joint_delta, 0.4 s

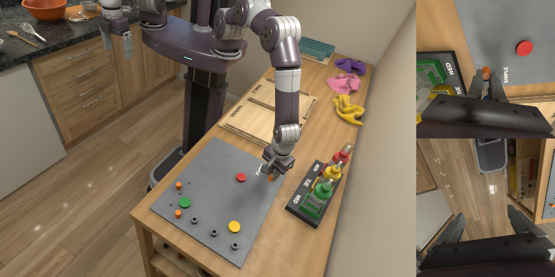R joints -13 -5 26 120 0 39 13, 326 -127 1196, 0 0 -100, 0 100 0, 94. L joints 52 57 22 72 -16 32 122, 310 564 952, -14 6 -99, -35 -94 0, 18. Torso joints 890. Base. Camera 940 590 1641, -65 -31 -69, -52 85 10

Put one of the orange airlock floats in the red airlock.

R499499500500500500501500 L509345473580531600445497 B500500500
